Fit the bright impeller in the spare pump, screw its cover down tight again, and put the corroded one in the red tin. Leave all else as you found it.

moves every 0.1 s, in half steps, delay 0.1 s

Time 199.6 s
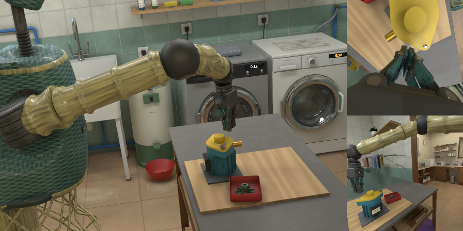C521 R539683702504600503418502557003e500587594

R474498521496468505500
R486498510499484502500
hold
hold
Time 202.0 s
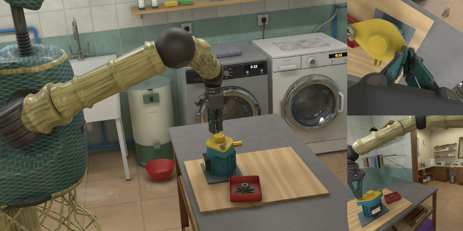C521 R528686701500600500493500600003e497576598

R499508502498612499500e480458533
R499508502500614500500e479456535
R499508502500614500500e478456539
R499508502500612500500e475456542
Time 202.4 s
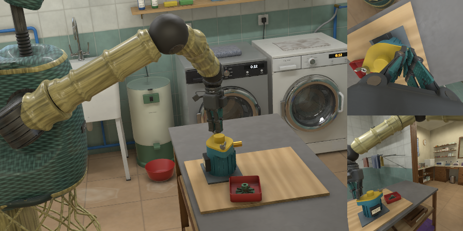C521 R528686701500600500569500572003e492567605

R499508502500612500500e472456545
R499508502498612499500e470458551
R499508504498612499500e468458555
R499508504500612500500e465458558
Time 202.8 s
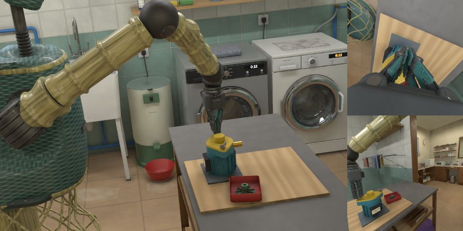C521 R528686701500600500600500498003e486558615

R499508504500614500500e461458565
R499508504498614499500e460462567
R499508504498614499500e457466568
R499508502498612499500e456470572
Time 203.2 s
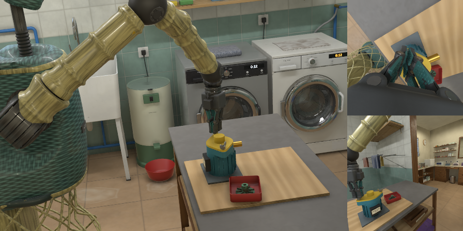C521 R528686701500600500565500424003e477549627

R499508502498614499500e455476573
R499508502498608499500e470486551
R499508502498600499500e487496525
R499508502500596500500e501504504
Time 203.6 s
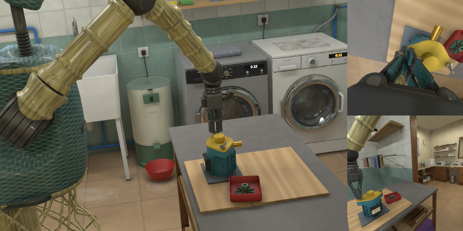C521 R528686701500600499493499400003e471545637

R499508502500596500500e504504499
R499508502500594500500e501504503
R499506502500594500500e499502508
R499506502500594500500e497500508
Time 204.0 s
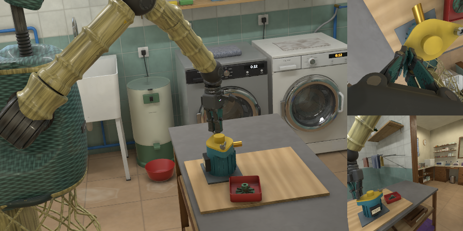C521 R528686701500600500430500428003e471545637

R499506502500594500500e504504501
R497506501500594500500e505504498
R497506501500586500500e505504498
R497506501500552500500
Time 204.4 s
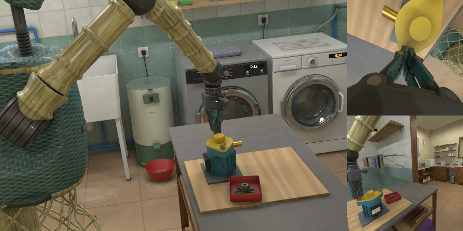C521 R528686701500600500401500487003e471545637

hold
R497506501500504500500
hold
hold
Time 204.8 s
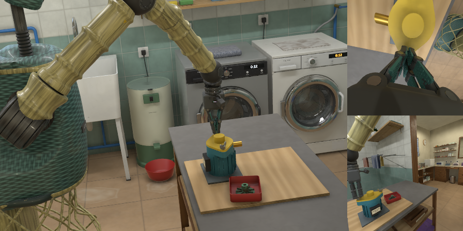C521 R528686701501600500400501496003e471545637

R497504501499500502526e510508489
R497502501499494502500e519512475
R500492500500468500500e540524433
R500484500500436500500e562542394
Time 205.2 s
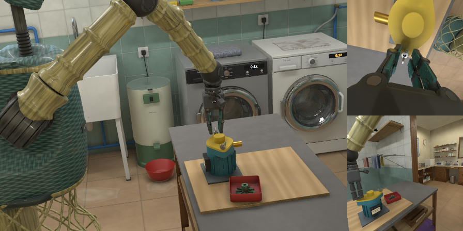C521 R527686702500600499401500486032e475548630

R503480499502412501500e559546398
R503484497502400501500
R499490502500392500500
R497496503500390500500
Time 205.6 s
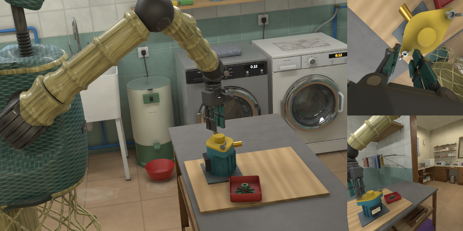C521 R528682701500600500436500423032e486557612

R499500502500390500500
R503502499500390500500
R500500500500388500500
R497500501500388500500e523544465
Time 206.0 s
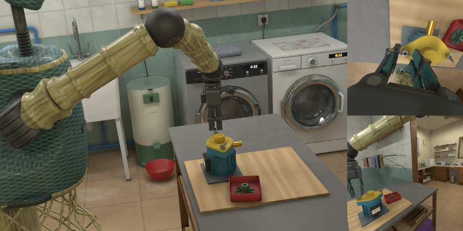C521 R528682701501600500513499401032e492567603

R500500500499390502500
R500500500499390502500
R500502500502392501500
R500502500502392501500
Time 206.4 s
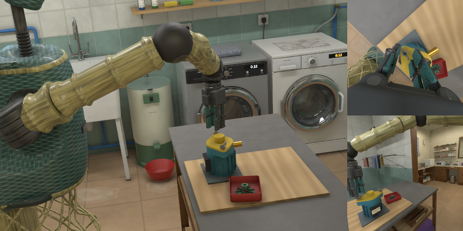C521 R528682701500600500582500443032e497577596

R500500500500394500500
R499498502500394500500e511530487
R497500501500394500500
R500500500500394500500
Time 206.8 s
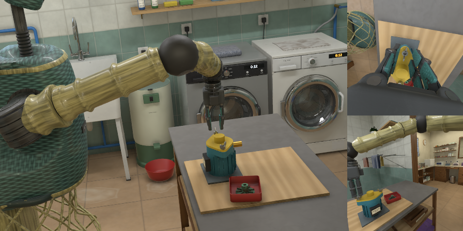C521 R528682701500600500598500518032e499584592

R500502500500394500500
R501500498500394500500
R497500501500394500500
R499500502500394500500
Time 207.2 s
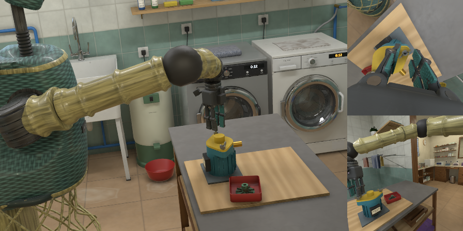C521 R528682701500600500556500583032e501592590

R500500500500394500500
R501500498500394500500
R500500500500394500500
R499500502500394500500
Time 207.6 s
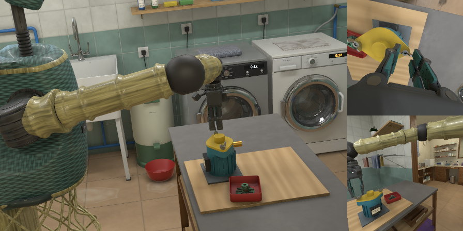C521 R528682701500600500479500598032e503597588

R499502502500396500500
R500508500500396500500
R500512500500404500500
R500518500500426500500
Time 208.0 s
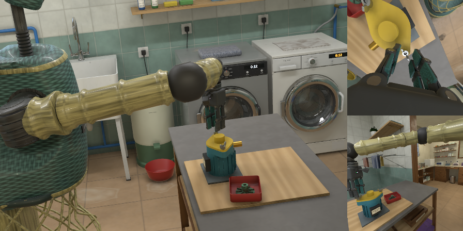C521 R528684701500600500418500557032e504602587

R497522501500450500500
R500514500500476500500
R500504500
hold
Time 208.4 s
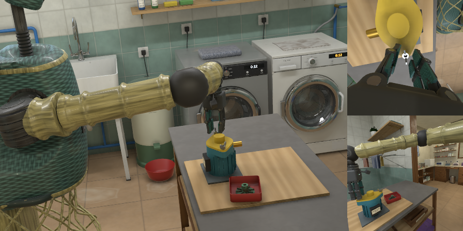C521 R528687701500600500407500537032e504605587

hold
R497498501500504500468
R497498501500514500500
R499498502501546498500
R499500502500582500500
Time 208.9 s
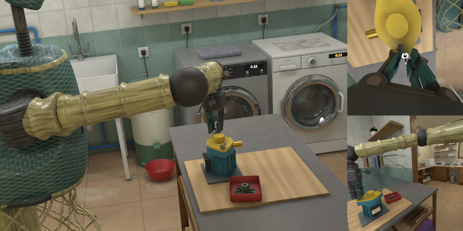C521 R528687701500600500411500545003e504604587

R499500502500602500500
R499500502500606500500
R499500502500606500500
R499500502500606500500
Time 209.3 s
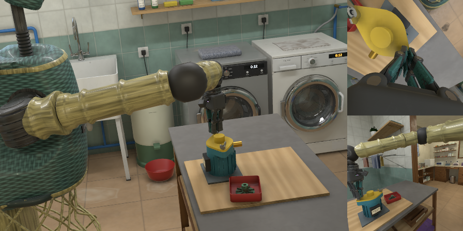C521 R528687701500600500464500593003e503600588

R499500502500606500500
R499500502500606500500
R499500502500606500500
R499500502500606500500
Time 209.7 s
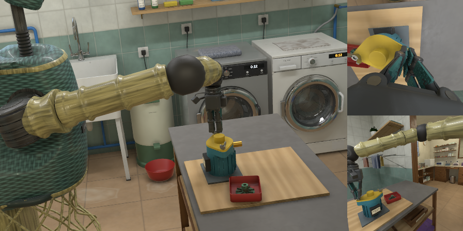C521 R528687701500600500541500591003e502595590

R499500502500606500500
R499500502500608500500
R499500502500606500500
R499500502500606500500
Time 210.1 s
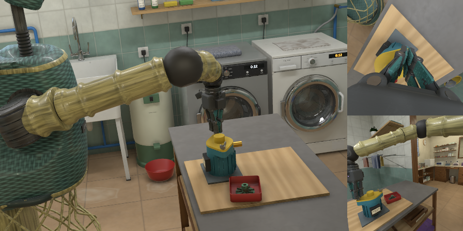C521 R528687701500600500594500534003e501589592

R499500502500606500500
R499500504500606500500
R499500504500606500500
R499500504500606500500
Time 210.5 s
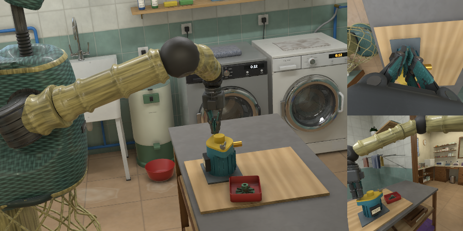C521 R528687701500600500590500457003e499582595

R499500504500606500500
R499500504500610500500
R499500504500612500500
R499500504500612500500
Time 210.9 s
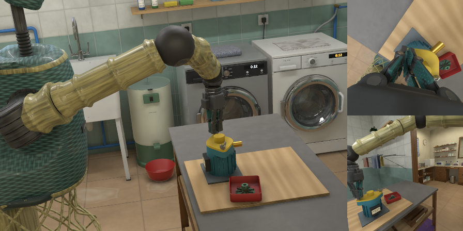C521 R528687701500600500532500405003e495574600

R499500504500610500500
R499500504498610499500e475452542
R497502503500610500500
R497502503500612500500
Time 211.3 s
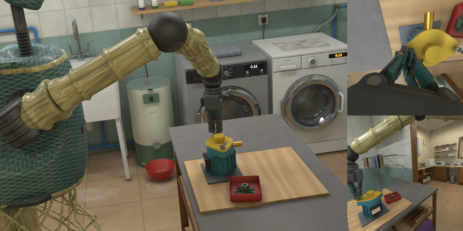C521 R528687701500600500452500412003e491564608

R497502503500612500500e466452554
R497502503500612500500
R497502503500598500500
R497502503499556502500
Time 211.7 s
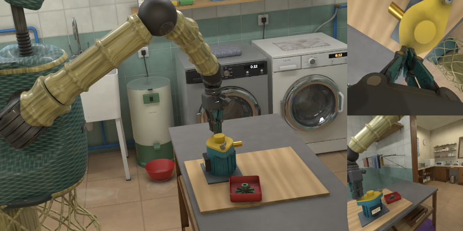C521 R528687701501600500403501476003e483555618

hold
R497502503500502500500
hold
hold
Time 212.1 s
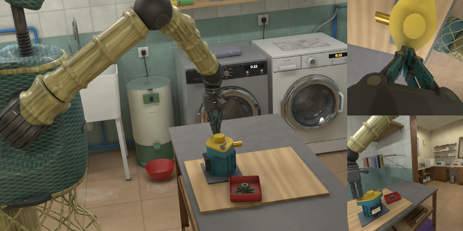C521 R528687701501600500400501492003e483554620

R497500503499498502526
R497498503499492502500
R499490502500466500500
R500482500500436500500
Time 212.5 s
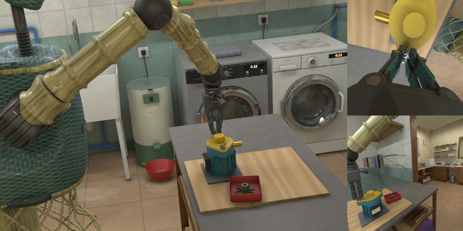C521 R527686702500600500401500487032e484555618

R501482498500412500500
R501486498500398500500
R500492500500392500500
R500496500500390500500
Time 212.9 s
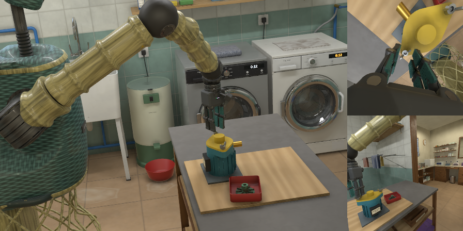C521 R528683701500600500431500428032e489562608

R500500500500388500500e526544462
R500500500500388500500
R500500500500388500500
R500500500500388500500
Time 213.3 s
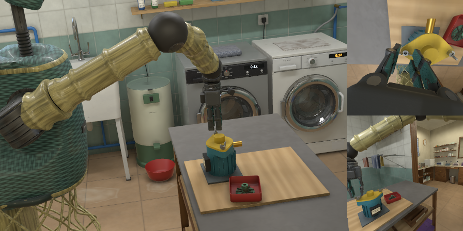C521 R528682701501600500507500400032e495572600

R500500500499392502500
R500500500499394502500
R500500500500394500500
R500500500500394500500
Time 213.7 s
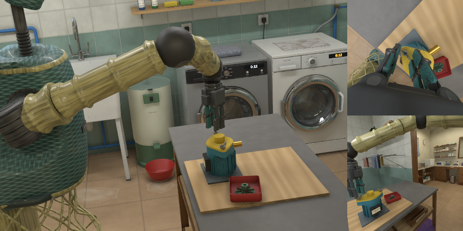C521 R528683701500600500577500437032e498581594

R499500502500394500500
R500500500500394500500
R500500500500394500500
R500500500500394500500
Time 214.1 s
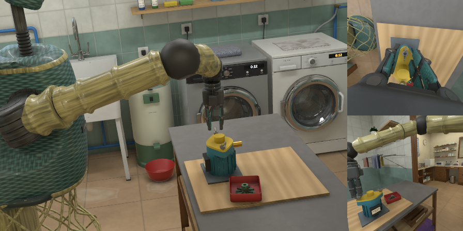C521 R528683701500600500599500511032e500588591

R497500501500394500500
R500500500500394500500
R500500500500394500500
R500500500500394500500
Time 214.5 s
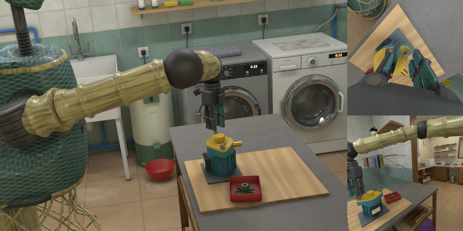C521 R528683701501600500562500579032e502594589

R500500500500394500500
R500502500500396500500
R499500502498396499500
R499500502498396499500
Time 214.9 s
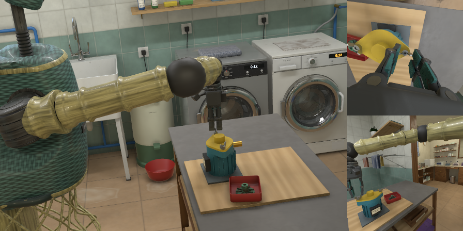C521 R528683701500600500488500599032e503599587

R499500502500398500500
R498506499500398500500
R498512499500402500500
R500518500500422500500
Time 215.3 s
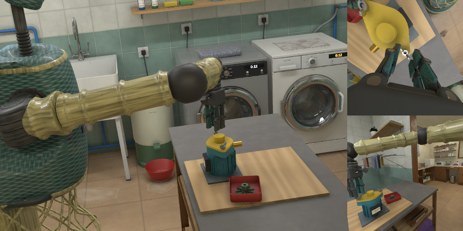C521 R528684701500600500422500563032e504604586

R500520500500446500500
R500514500500470500500
hold
hold
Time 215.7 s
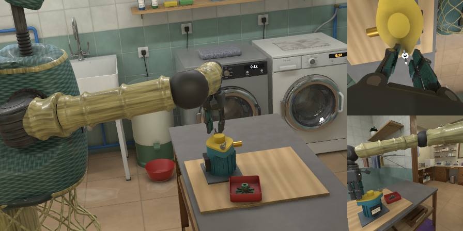C521 R528687701500600500405500532032e504607586

hold
R499500502500504500468
R499500502500514500500
R497500501500548500500
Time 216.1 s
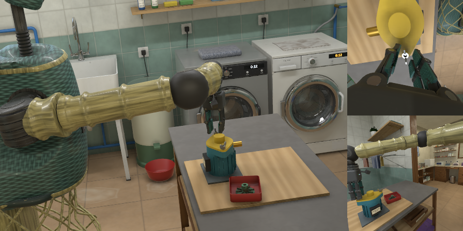C521 R528687702500600500406500535027e504606586

R498500499500584500500
R497500501500600500500
R497500501500602500500
R497500501500600500500
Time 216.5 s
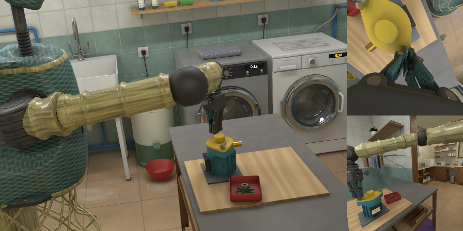C521 R528687701500600500443500582003e504603587

R497500501500602500500
R497500501500602500500e498488506
R497500501500602500500
R497500501500602500500
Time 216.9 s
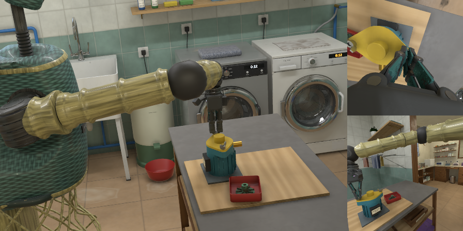C521 R528687701501600500515500599003e503599588

R497500503500602500500
R497500503500604500500
R497500503500604500500
R497500503500606500500
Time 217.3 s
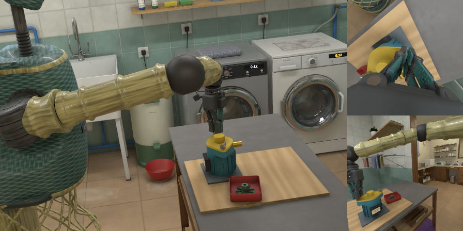C521 R528687701500600499579500561003e502594590

R499500504500606500500
R499500504500606500500
R499500504500606500500
R499500504500606500500
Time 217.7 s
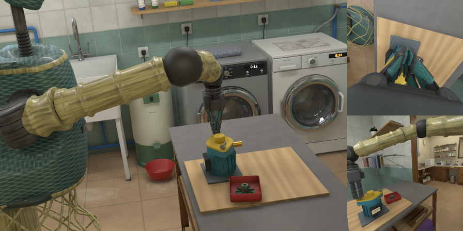C521 R528687701500600499599500486003e501588592

R499500504501606498500
R499500504501608498500
R501500504500606500500
R501500504500606500500
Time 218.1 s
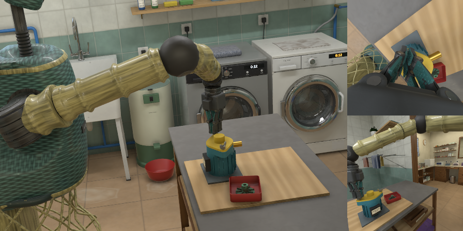C521 R528687701500600499559500420003e498581596

R501502504501608498500
R501502504501608498500
R501502504500608500500
R499502502500608500500
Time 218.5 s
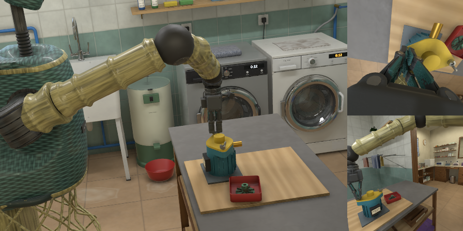C521 R528687701500600500483500401003e495574601

R499502502500610500500e475450540
R499502502498612499500
R499502502498614499500
R499502502498612499500
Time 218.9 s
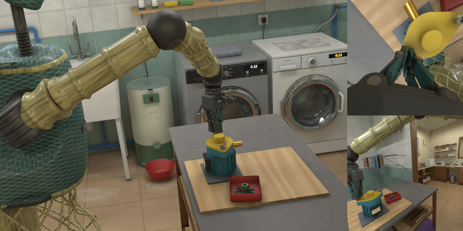C521 R528687701500600500416500445003e490563609

R499502502498584499500
R497502501498540499500
hold
hold
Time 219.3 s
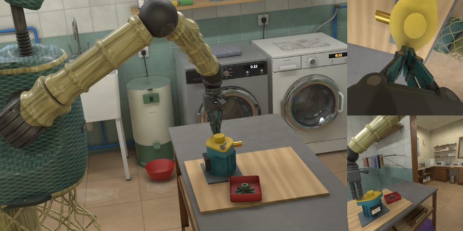C521 R528687701500600500400500492003e487559614

R497500501498498499526
R497498501498492499500
R499490502500466500500
R502482501499436502500
